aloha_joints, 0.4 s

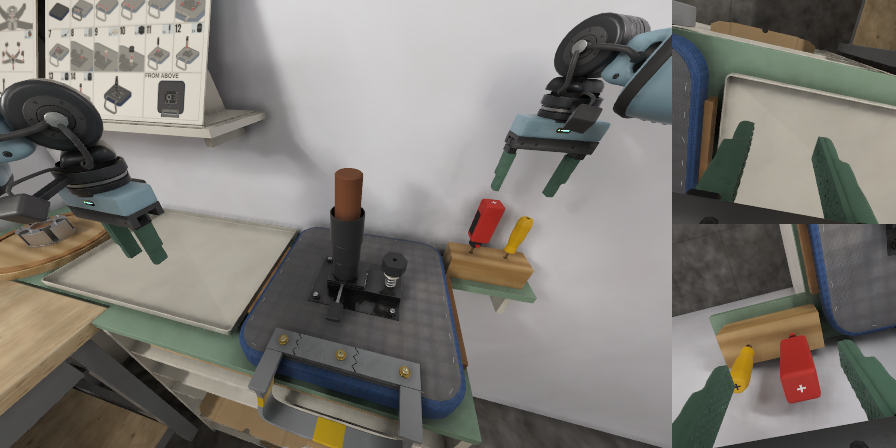R joints 147 40 -113 64 -67 101 -144, 577 -358 299, 1 1 -100, 26 97 2, 80. L joints 144 57 -105 104 -71 98 -149, 464 319 233, -1 1 -100, 27 96 0, 46. Torso joints 437. Base. Head 0 35. Camera 185 0 485, 82 0 -57, 0 -100 0
[2.517, 0.994, -1.824, 1.811, -1.238, 1.715, -2.608, 0.41, 2.569, 0.698, -1.967, 1.123, -1.161, 1.755, -2.505, 0.72, 0.437, 0.000, 0.000, 0.000, 0.000, 0.611]

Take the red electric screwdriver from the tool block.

[2.517, 0.995, -1.824, 1.813, -1.239, 1.713, -2.606, 0.29, 2.401, 0.472, -1.956, 0.640, -1.197, 1.749, -2.752, 0.63, 0.437, 0.000, 0.000, 0.000, -0.002, 0.611]
